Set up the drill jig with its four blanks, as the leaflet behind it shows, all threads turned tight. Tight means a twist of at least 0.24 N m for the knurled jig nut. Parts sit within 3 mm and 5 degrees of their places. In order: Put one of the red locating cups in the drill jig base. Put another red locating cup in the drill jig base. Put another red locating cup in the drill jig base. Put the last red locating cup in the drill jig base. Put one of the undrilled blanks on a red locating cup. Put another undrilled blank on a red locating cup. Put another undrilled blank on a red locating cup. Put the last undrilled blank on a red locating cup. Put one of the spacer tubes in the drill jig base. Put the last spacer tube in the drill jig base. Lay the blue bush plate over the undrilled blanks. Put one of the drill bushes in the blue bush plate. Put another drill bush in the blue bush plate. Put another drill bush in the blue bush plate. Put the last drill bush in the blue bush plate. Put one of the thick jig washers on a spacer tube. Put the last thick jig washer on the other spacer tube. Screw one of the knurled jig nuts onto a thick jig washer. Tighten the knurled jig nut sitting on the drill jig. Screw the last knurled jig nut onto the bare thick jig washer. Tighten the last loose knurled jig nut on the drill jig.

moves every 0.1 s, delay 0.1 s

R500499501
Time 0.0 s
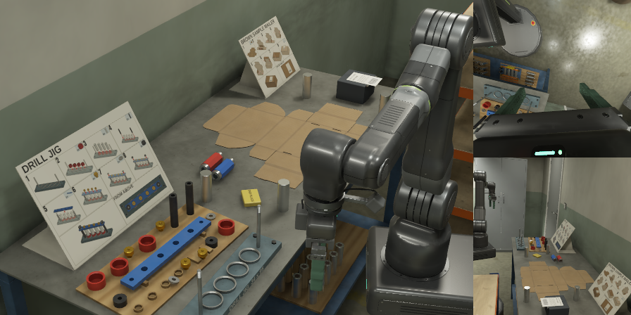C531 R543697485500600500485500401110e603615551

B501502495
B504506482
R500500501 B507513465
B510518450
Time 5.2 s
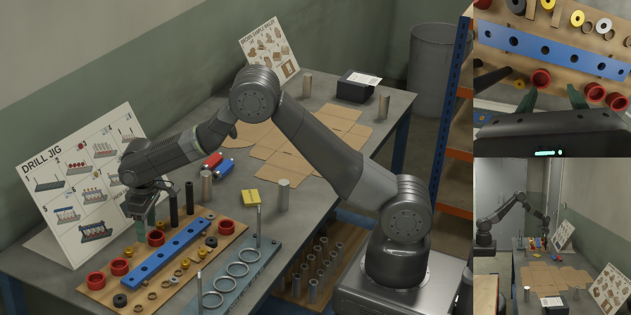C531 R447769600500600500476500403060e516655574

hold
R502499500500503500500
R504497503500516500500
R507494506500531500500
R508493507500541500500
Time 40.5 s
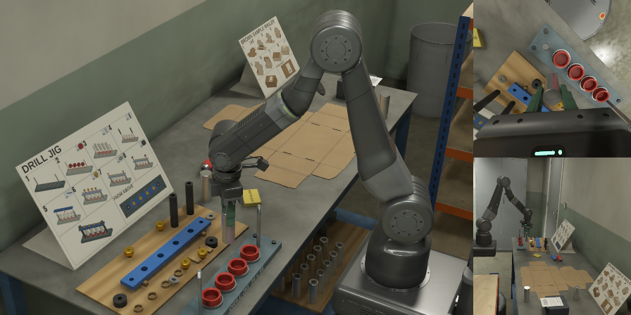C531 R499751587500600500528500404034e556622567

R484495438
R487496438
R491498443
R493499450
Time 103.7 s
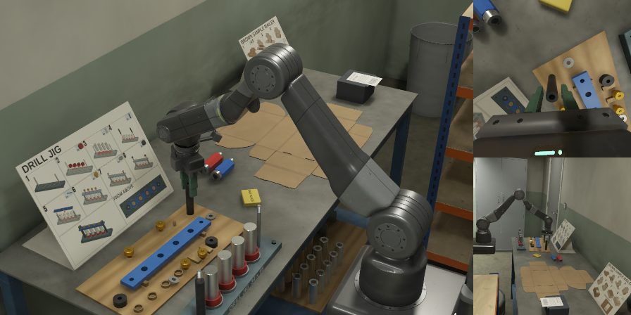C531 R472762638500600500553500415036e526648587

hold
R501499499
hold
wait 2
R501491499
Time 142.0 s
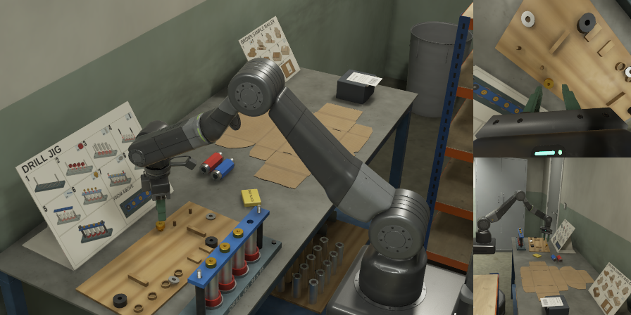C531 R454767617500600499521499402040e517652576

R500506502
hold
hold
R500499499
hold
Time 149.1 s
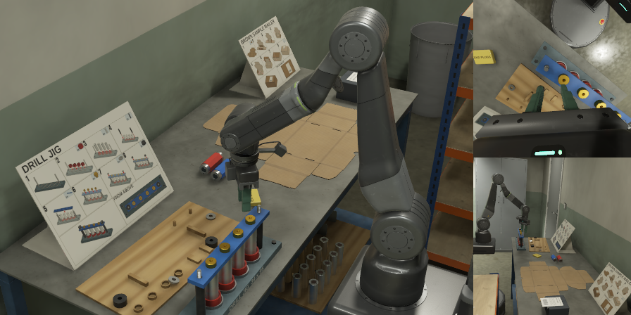C531 R509743595500600500521500402035e565617557

R475531545
R474533546501500501500
R475533545
R476533543
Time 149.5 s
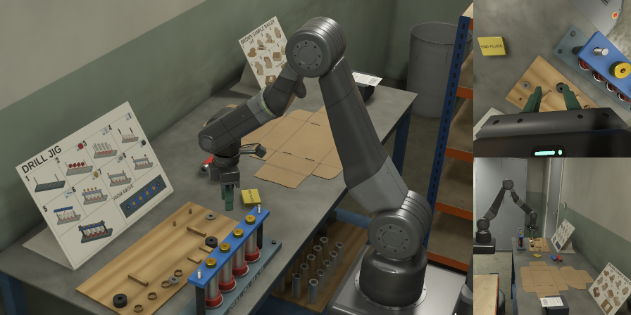C531 R498756614500600500521500402042e547627571

R477532541
R481528534
R486524525
R492519514
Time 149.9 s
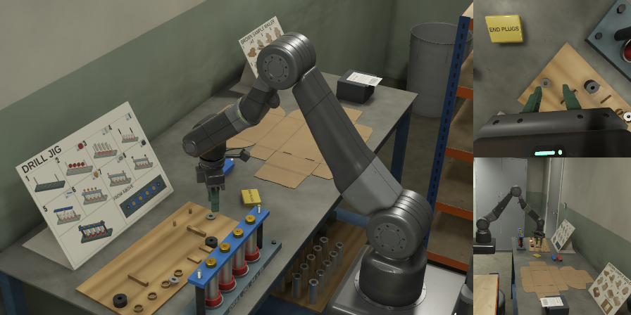C531 R489769630500600500520500402042e533640584

R497514506
R500507501
hold
hold
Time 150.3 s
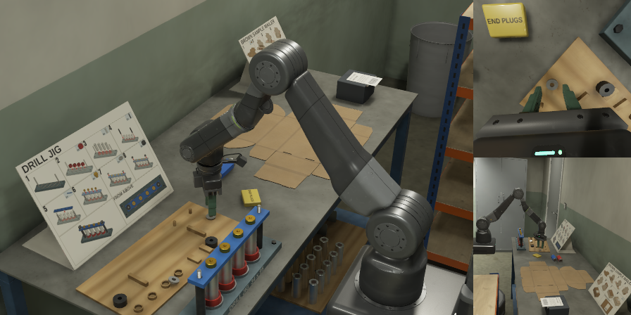C531 R487774633500600500521500402042e529646588

R500506499
R500513499
R500516499
R501512499
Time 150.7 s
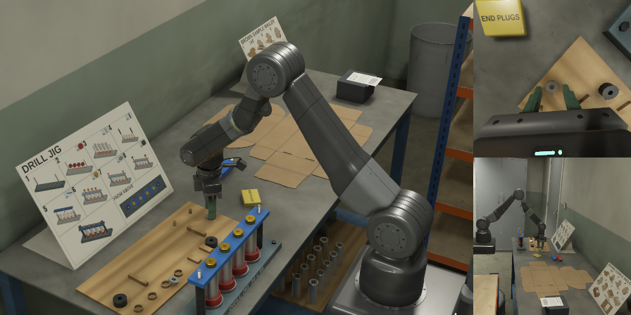C531 R487778633500600500520500402042e528647589

R501506499
hold
R501499500
R501499500500500500472
hold
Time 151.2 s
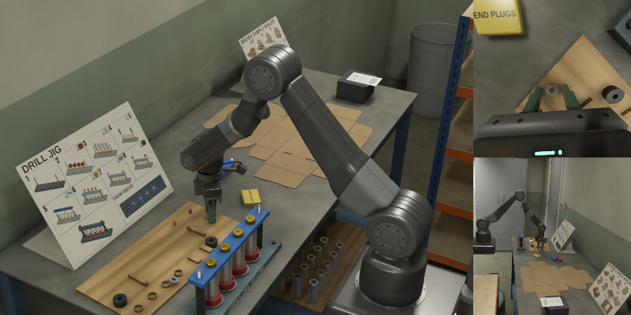C531 R487781633500600500521500402042e526649590

hold
hold
hold
hold
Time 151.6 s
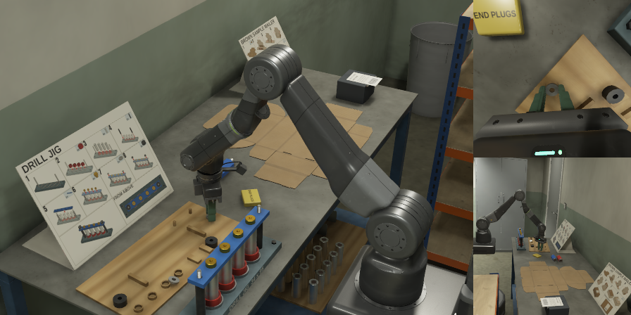C531 R487781633500600500521500402025e526649590

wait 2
R502489498
R505477495
R513463485500499500500
R522455475500498500500
R530453466500497500500
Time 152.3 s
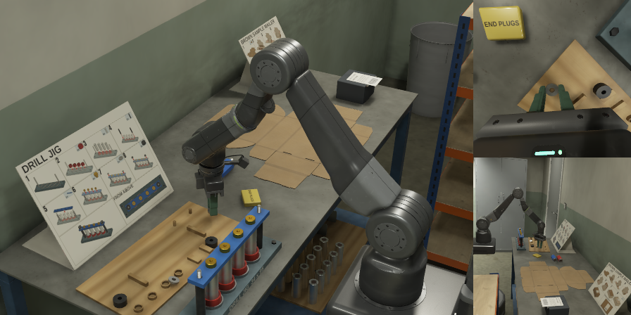C531 R490772630500600500521500402025e531643586

R535456461500496500500
R537459458500496499500
R538461457499497499500
R536465460499497499500
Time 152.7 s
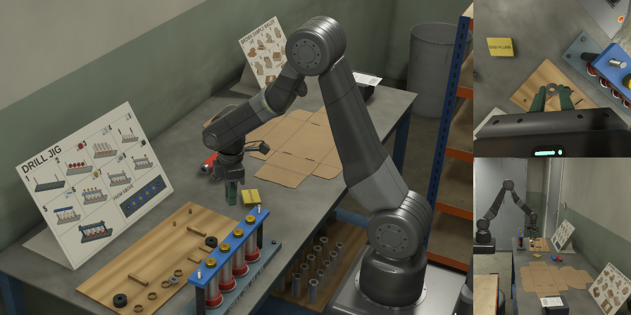C531 R504753615499600501526501403025e549626571

R532471464
R525480471
R519488479499499500500
R511498489
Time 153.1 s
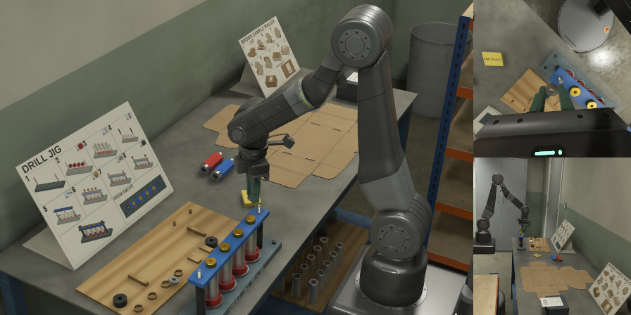C531 R517741600500600501528501404025e568616559

R505506495
R500507499
hold
hold
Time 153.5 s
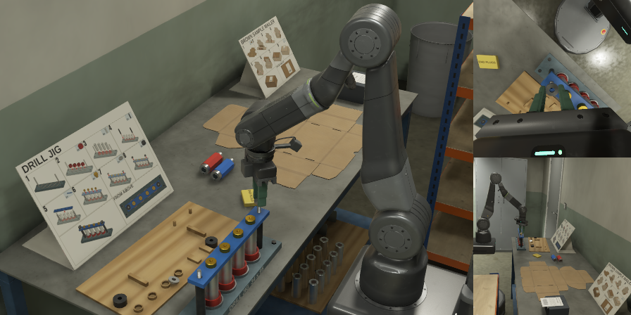C531 R520742597500600500529500404025e570616558

hold
R501503500
R501507500
R501508499
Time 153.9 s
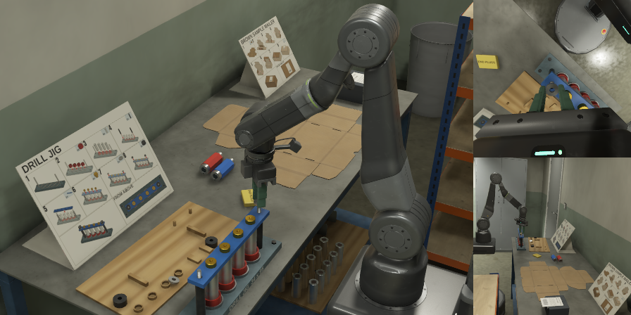C531 R520743597500600500529500404025e570616558

R500506499
hold
hold
hold
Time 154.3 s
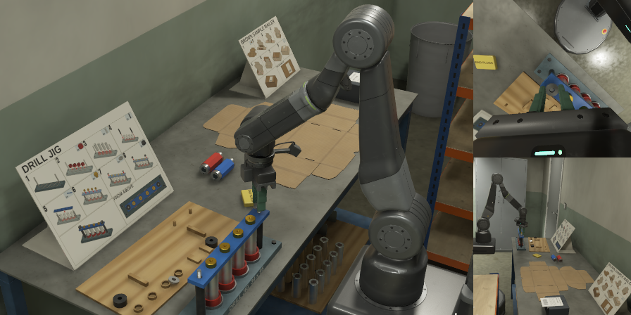C531 R520745597500600500529500404025e568617559

R501504500
R501508500
R500509500
R500507500
hold
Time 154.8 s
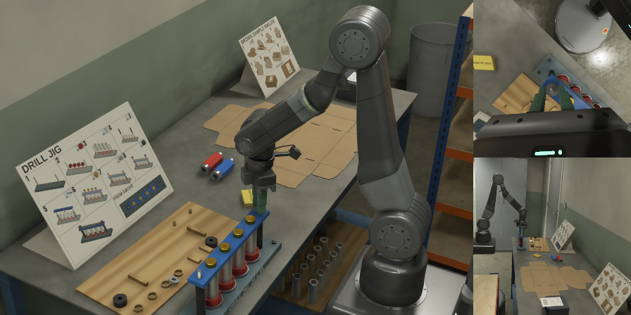C531 R520748597500600500529500404025e566617560

R501501500
hold
hold
R500499499501500500511
hold
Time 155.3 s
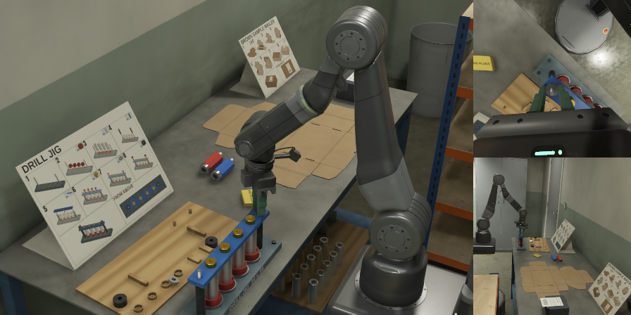C531 R520749597500600500529500404025e565618560

R501500499
hold
hold
hold
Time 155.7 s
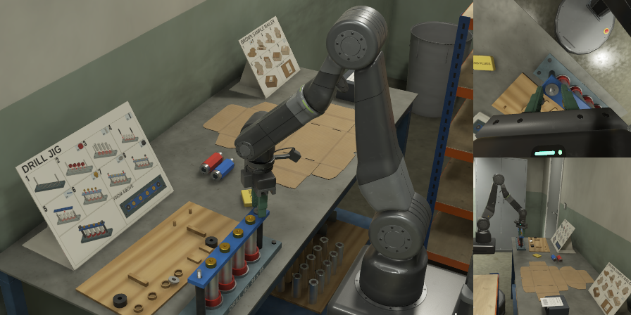C531 R520749597500600500529501404036e565618560

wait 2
R500492500
R500485500
R498485498
R494490496499499501500
R482495490499497501500
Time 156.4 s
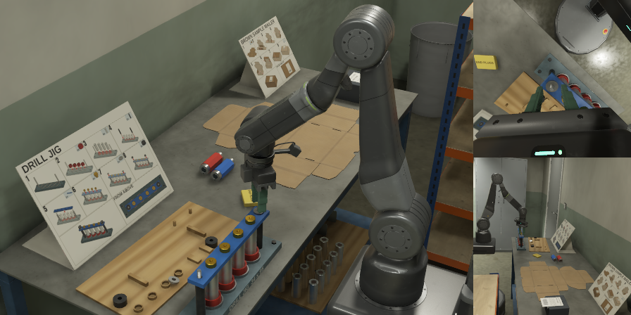C531 R520744596500600501529501404036e568616558

R470499483498496502500
R457502475497493505500
R449504470496490507506
R445506468496488509500
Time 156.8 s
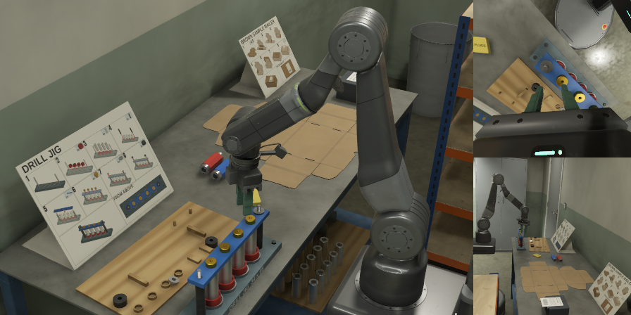C531 R508743590496600497535499406036e564618557

R444509468496486510500
R446516469496486510500
R449525471496487510500
R458536476497488510500
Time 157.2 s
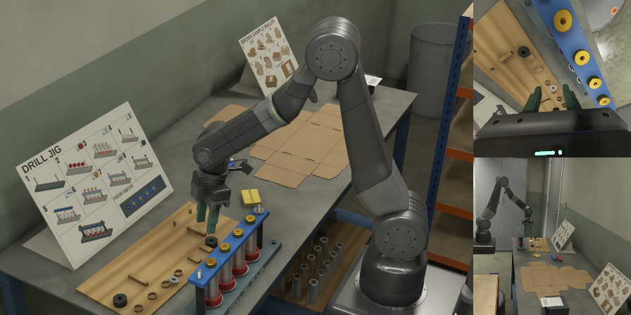C531 R484748576485598490553500415042e551622555

R469543482497490509500
R481543489498492507500
R491537495499495505500
R497527498
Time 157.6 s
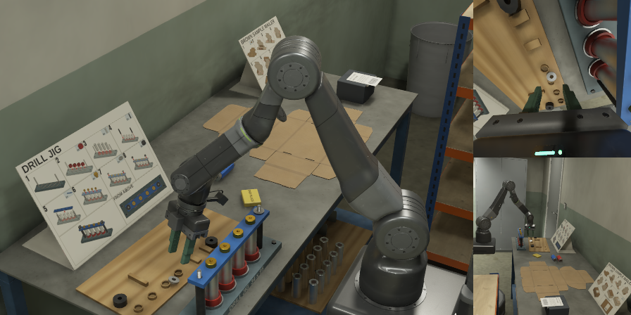C531 R470765567476596483565503424042e533632555

R500517499
R500508500
hold
hold
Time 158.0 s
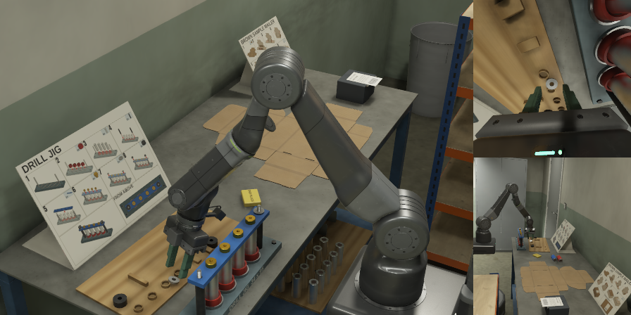C531 R469773567474595482566504425042e527637556

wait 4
R502499501
hold
hold
hold
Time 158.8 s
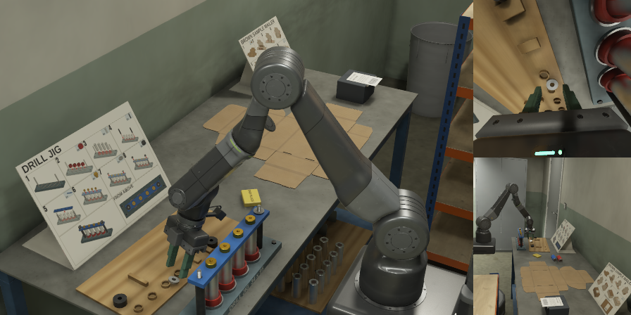C531 R469773567474595482566504425042e527637557

R499507498
R497513497499499501500
R496515497
R497511498
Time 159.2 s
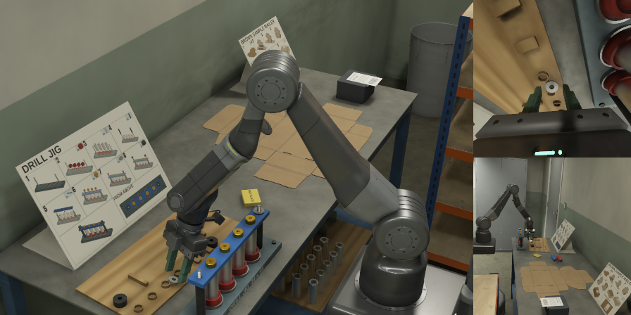C531 R468777566473595481567504426042e525639557

R499506498
hold
hold
R501499501500500500472
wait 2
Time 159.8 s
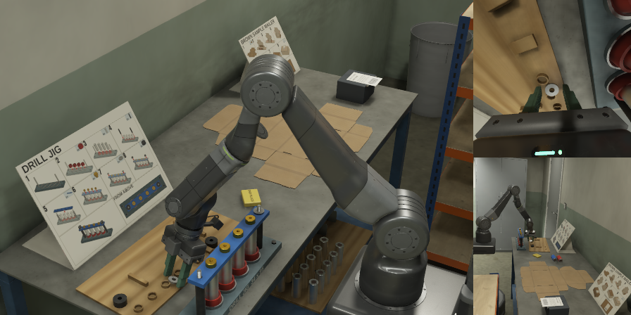C531 R467780566473595481567504426042e522642557

hold
hold
hold
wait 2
R501489500
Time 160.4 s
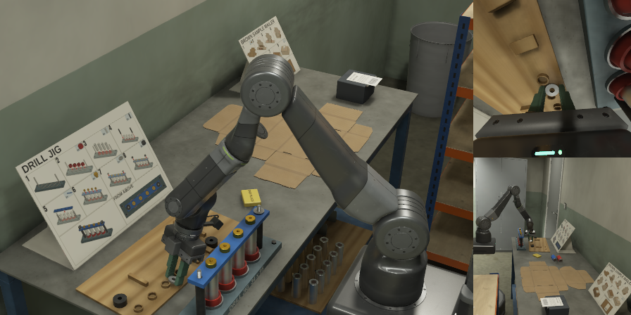C531 R467780566473595481567504426027e522642557

R502477499
R504462496501500499500
R505450493503500497500
R510444486505500493500
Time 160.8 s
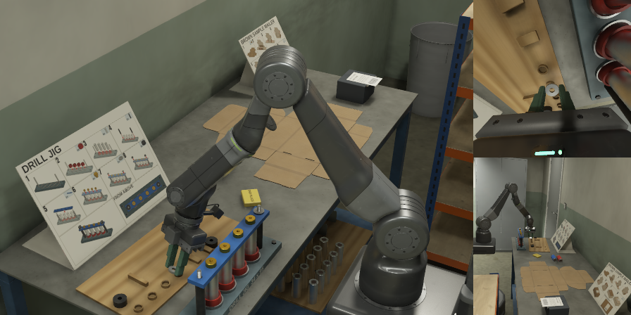C531 R468768565474595482567504426027e529636555

R516445478507500489500
R522453467508500488500
R525462459508500488500
R526473457507500489500
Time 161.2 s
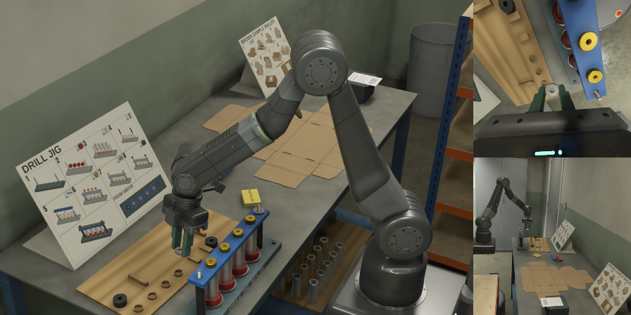C531 R475746554489599493567502426027e545625546

R525481460506500491500
R520489467503500494500
R515496475501500497500
R509504486
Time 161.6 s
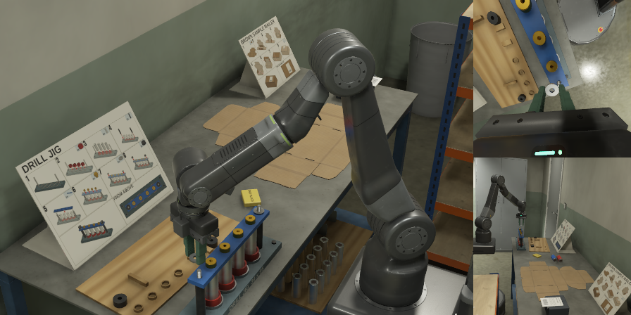C531 R484739538500600501567501426027e554621538

R504508494
R501507499
hold
hold
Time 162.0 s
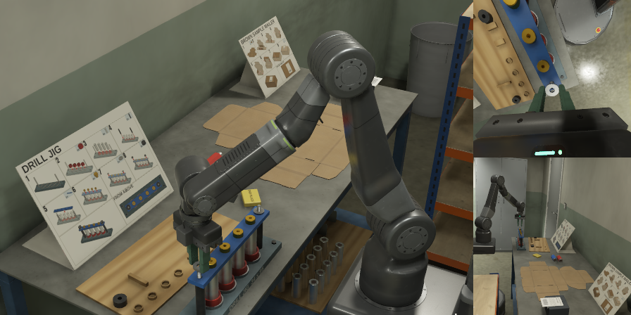C531 R486742536501600501567500426027e554621536

hold
R500503501
R500507501
R501507501
R501505501
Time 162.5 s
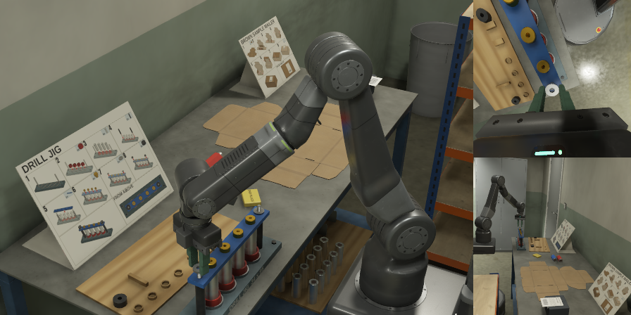C531 R485744536500600500567500426027e553622536

hold
hold
hold
R501504500
R501508500
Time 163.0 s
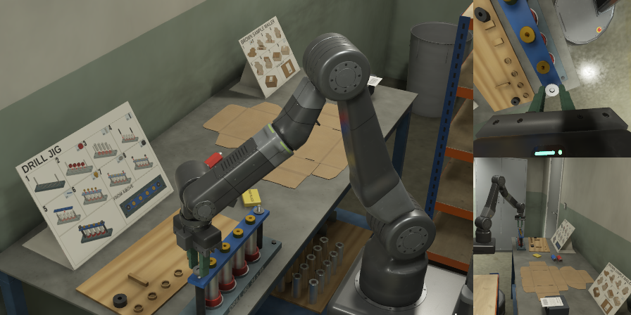C531 R485745536500600500567500426027e552622536

R501509500
R501507500
hold
hold
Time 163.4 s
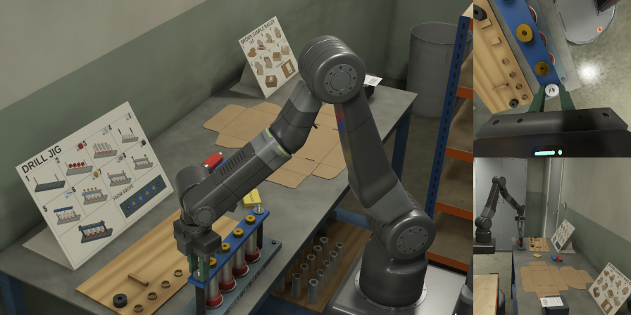C531 R486749536501600500567500426027e550623535

R501499501
hold
R501500501500500500510
R501499500500500499509
R501499500
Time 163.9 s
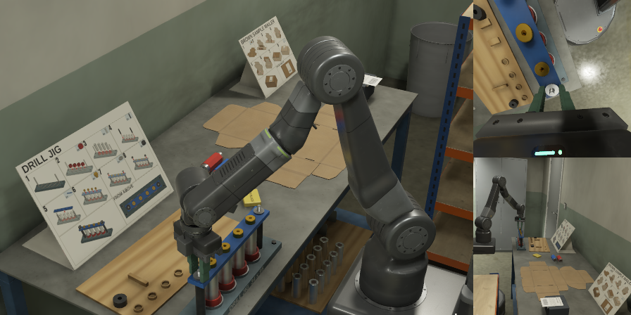C531 R486749536501600500567500426028e549623535

hold
hold
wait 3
R501491501
R500484500
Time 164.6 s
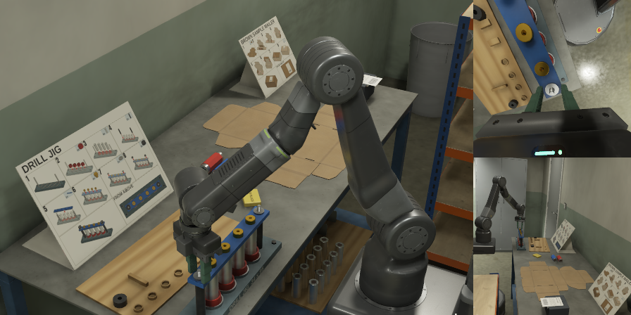C531 R486749536502600501567499426036e549624535

R498485499
R494493497500498501500
R481502492500492501500
R467510488500485500500
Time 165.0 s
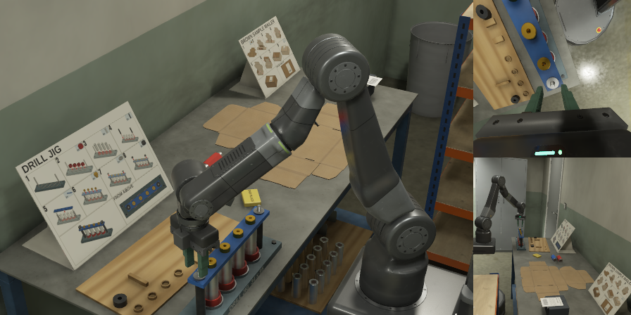C531 R483744535501600500569500428036e552622535

R453519488500475500500
R445525493500466500512
R442528504499461500500
R444529515499460501500
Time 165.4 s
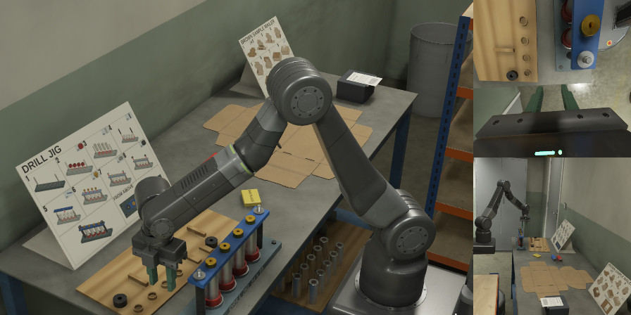C531 R462753530501600501592499461036e535632531

R450529526499462501500
R457527532499467501500
R468523532500476501500
R478519528500485502500
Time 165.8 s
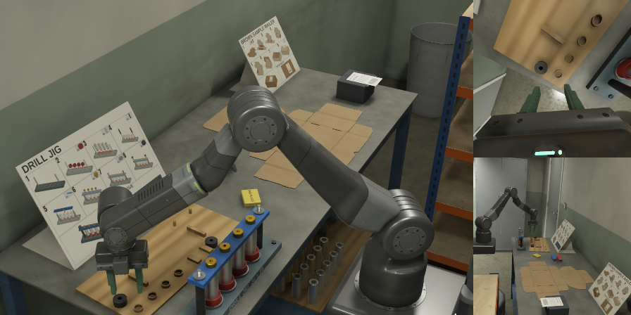C531 R442765541501600500599499511048e516648534

R488514518500493502500
R495511509500498501500
R500506502
R501501501
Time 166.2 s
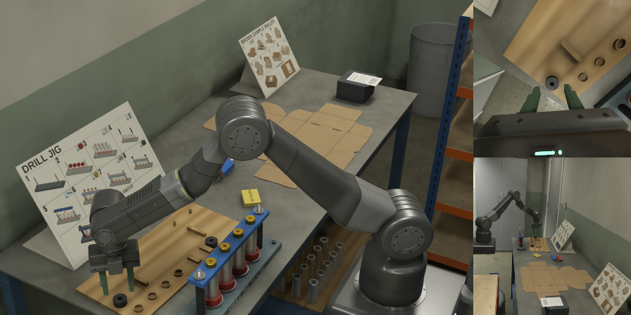C531 R437771547500600500598500521048e510655538

hold
hold
R501509500
R501519500
R501521500
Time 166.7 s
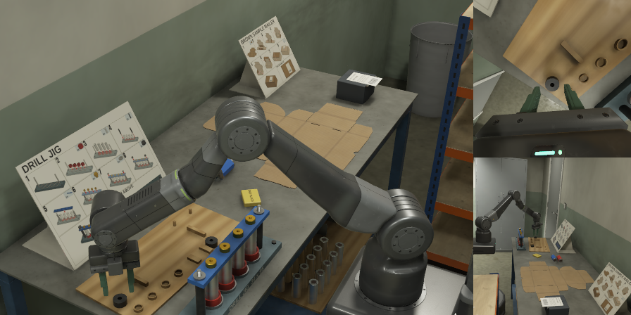C531 R437773547500600500598500521048e509656538

R501516500
R502509500
hold
hold
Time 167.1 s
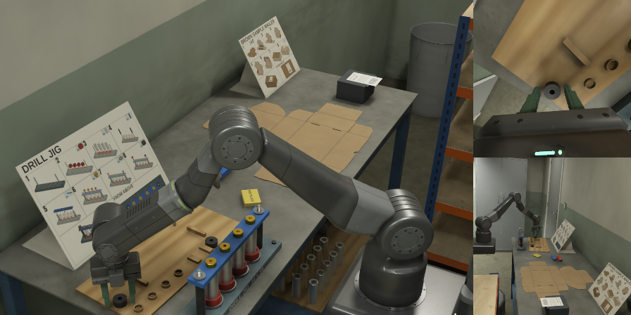C531 R437780547500600500598500521048e506660538

R501498501500500500472
hold
hold
hold
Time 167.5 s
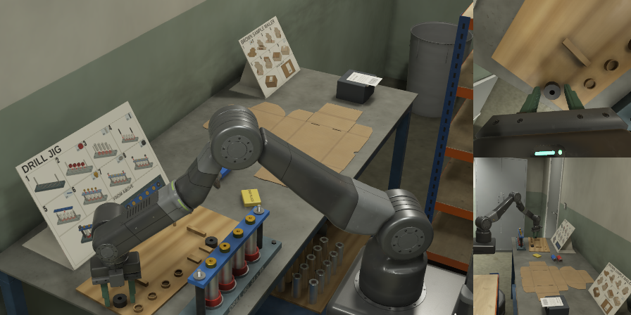C531 R437780547500600500598500521045e506660538

hold
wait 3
R502490500
R504479499500499500500
R511466498500491500500
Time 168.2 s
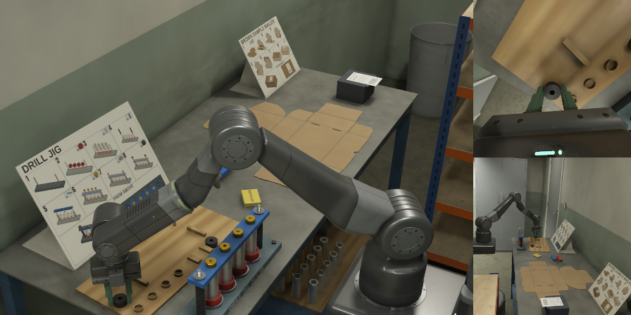C531 R437779547500600500598500521033e507660538

R521457496500481500500
R532453492500470500500
R541456490500461500500
R547462489500456500500
